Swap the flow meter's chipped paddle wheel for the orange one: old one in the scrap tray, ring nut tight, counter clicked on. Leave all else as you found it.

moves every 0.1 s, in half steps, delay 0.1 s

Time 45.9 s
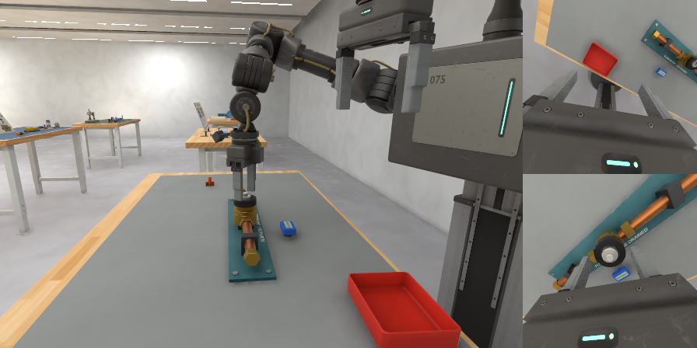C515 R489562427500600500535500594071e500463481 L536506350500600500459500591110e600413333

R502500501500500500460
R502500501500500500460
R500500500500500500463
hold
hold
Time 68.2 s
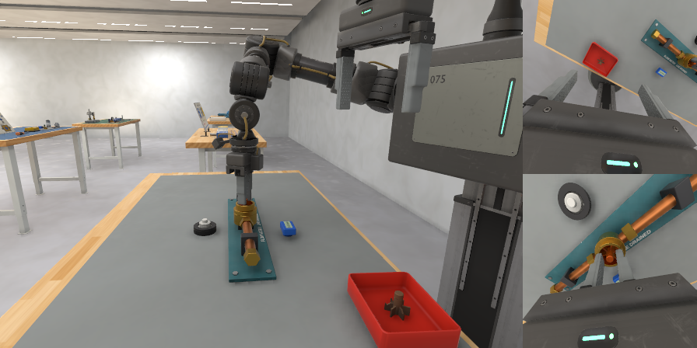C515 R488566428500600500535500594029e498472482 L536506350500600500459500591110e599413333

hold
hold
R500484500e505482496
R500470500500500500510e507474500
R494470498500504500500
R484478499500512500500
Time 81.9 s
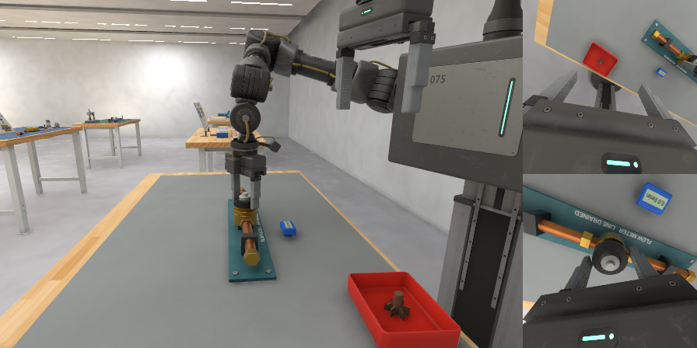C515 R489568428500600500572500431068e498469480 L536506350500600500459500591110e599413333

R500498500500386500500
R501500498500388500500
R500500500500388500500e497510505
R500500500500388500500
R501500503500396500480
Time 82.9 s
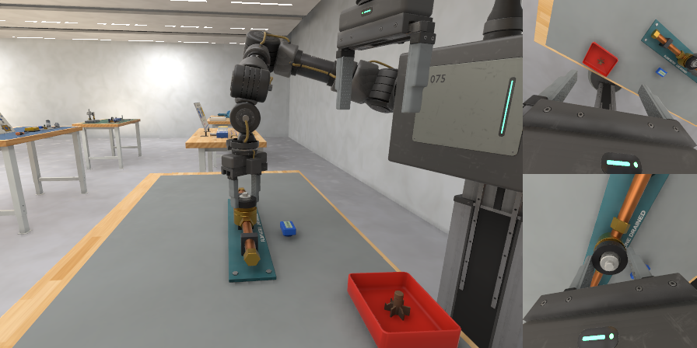C515 R489568428500600500579500561056e498470481 L536506350500600500459500591110e599412333

R500500500500614500500e498510506
R500500500500614500500
R500500500500612500500
R500500500500612500500
R500500500500614500500e499508502
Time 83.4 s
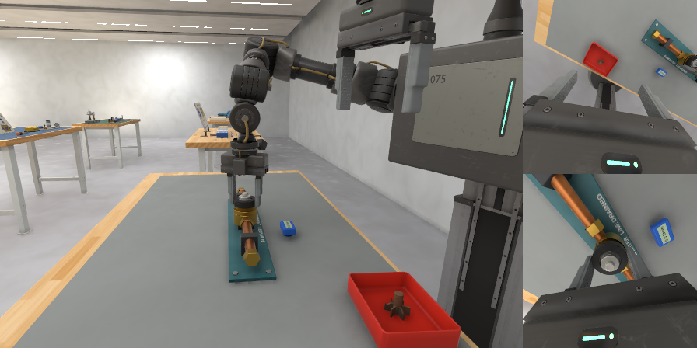C515 R489568428500600500593500464056e497473482 L536506350500600500459500591110e599413333

R500500500500616500500
R500500500500614500500
R500500500500614500500
R500500500500612500500e499506502
R500500500500614500500e501492498
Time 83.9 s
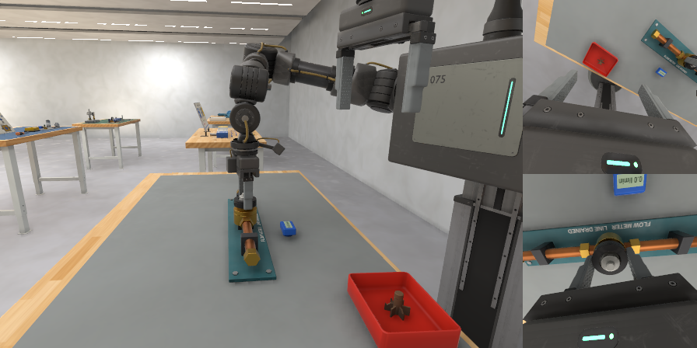C515 R489568428500600500515500401056e497477484 L536506350500600500459500591110e600413333

R500500500500614500500e502488494
R500500500500612500500
R500500500500614500500
R500500500500612500500e499508502
R500500500500612500500e502490494
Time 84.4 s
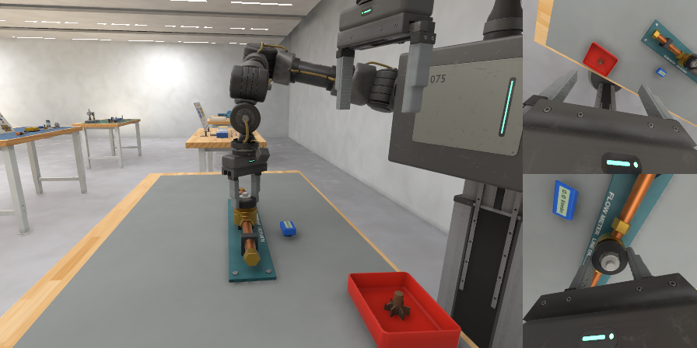C515 R489568427500600500422500438056e497477484 L536506350500600500459500591110e599413333

R500498500500612500500
R500498500500614500500e500500500
R500498500500614500500
R500498500500612500500
R500498500500612500500e501492498
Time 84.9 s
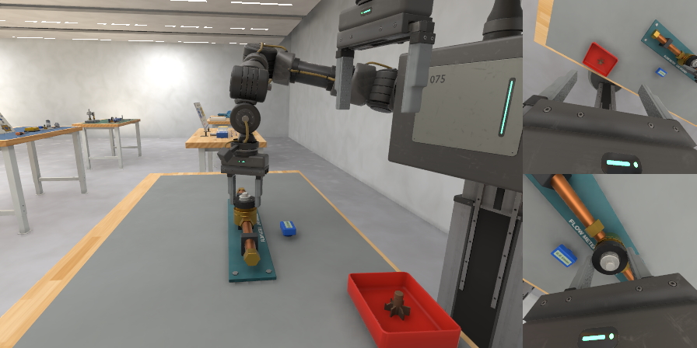C515 R489568427500600500407500537056e497477483 L536506350500600500459500591110e599413333

R500498500500606500500e502484497
R500498500500566500500
R500498500500526500500
hold
hold
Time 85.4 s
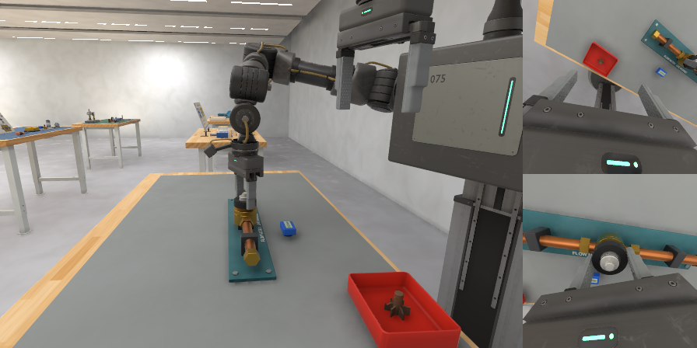C515 R489568428500600500454500589056e497476483 L536506350500600500459500591110e599412333

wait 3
R500496500
hold
hold
R500496500500496500511
R500496500500486500500
R502498501500448500500
R502500501500410500500e503488499
R500500500500392500500
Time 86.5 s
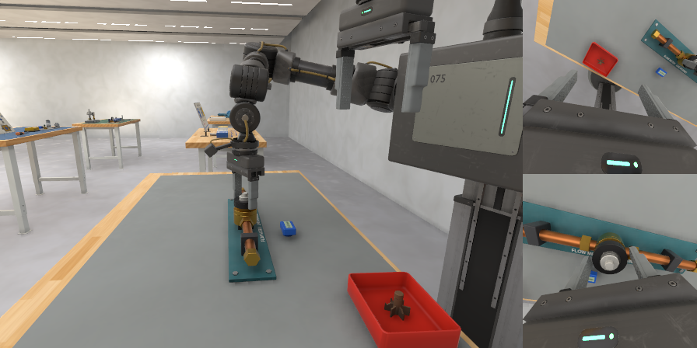C515 R489568428500600500440500580067e497476483 L536506350500600500459500591110e599412333

R500500500500388500500
R500500500500388500500e503486492
R500500500500388500500
R502500501500388500500
R502500501500388500500e503488492
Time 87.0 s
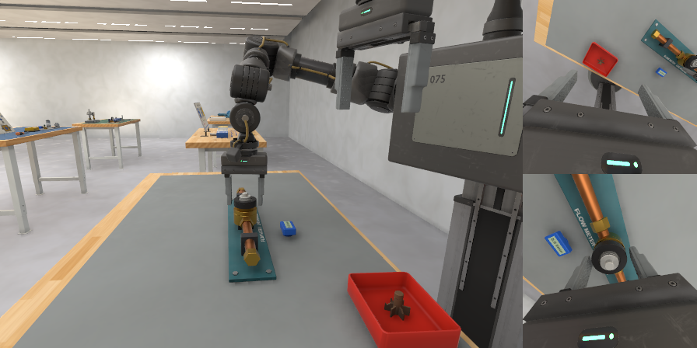C515 R488568428500600500400500490067e497472482 L536506350500600500459500591110e599413333

R500500500500390500500
R501498498500388500500
R500500500500388500500
R500500500500388500500e499504502
R500500500500390500500
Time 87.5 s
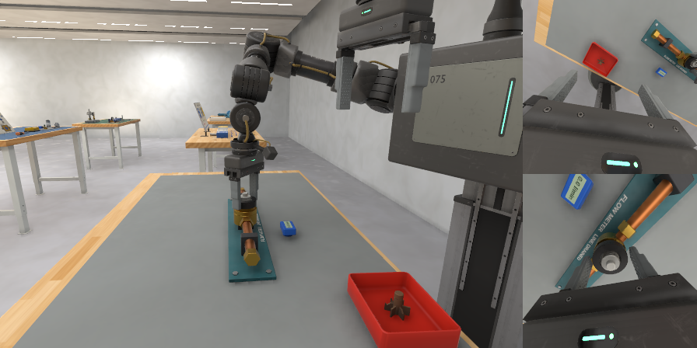C515 R489568428500600500458500409067e498470481 L536506350500600500459500591110e599413333

R500500500500388500500
R500500500500388500500
R500498500500388500500e499504502
R500498500500386500500
R500500500500388500500
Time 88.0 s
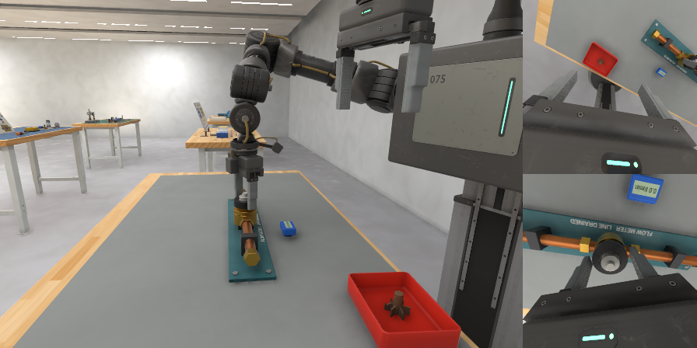C515 R489568428500600500557500418067e498470481 L536506350500600500459500591110e599413333

R500500500500390500500
R500500500498390499500e501502503
R500500500498388499500
R500500500500390500500
R500498500500388500500
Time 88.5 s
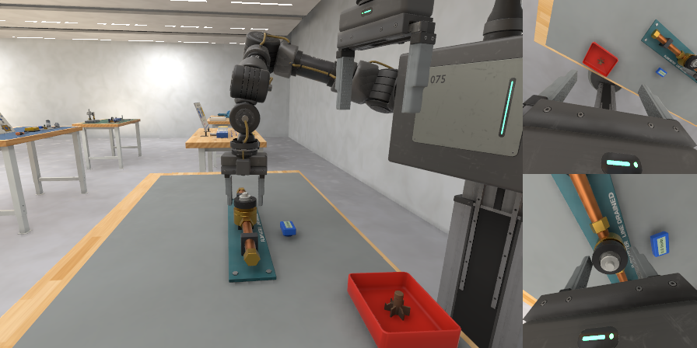C515 R489568428500600500600500506067e498470481 L536506350500600500459500591110e599413333

R501500498500394500481e498508503
R502500501500432500500
R500500500500480500500
R499500502500540500500
R499500502500588500500
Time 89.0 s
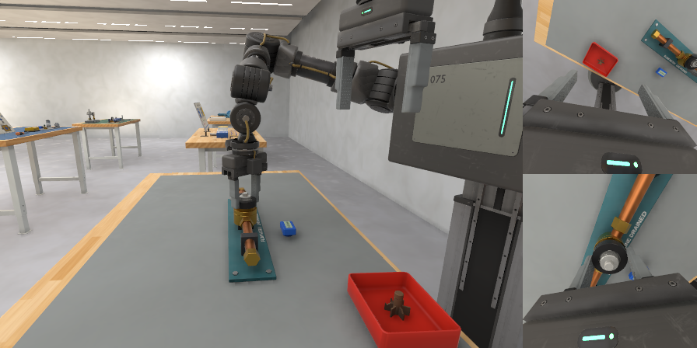C515 R489568427500600500572500569056e498470481 L536506350500600500459500591110e599413333

R499500502500610500500
R499500502500614500500
R499500502500614500500
R499500502500614500500
R501500503500612500500e499506504
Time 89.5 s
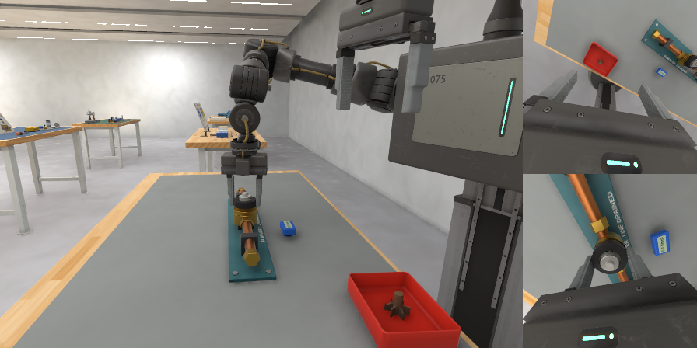C515 R489568427500600500599500483056e497474482 L536506350500600500459500591110e599413333

R502500501500612500500
R502500501500614500500
R502500501500614500500
R502498501500614500500e502492494
R502498501500614500500
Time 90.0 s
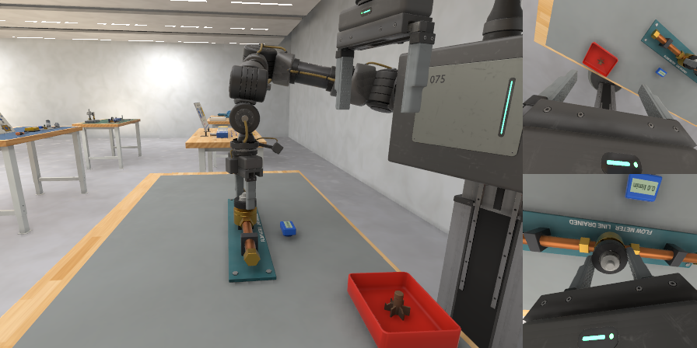C515 R488568427500600500536500407056e497477484 L536506350500600500459500591110e599413333

R502498501500612500500e501496498
R502498501500614500500
R503498499500616500500e499502497
R503498499500614500500e502488494
R501498498500612500500
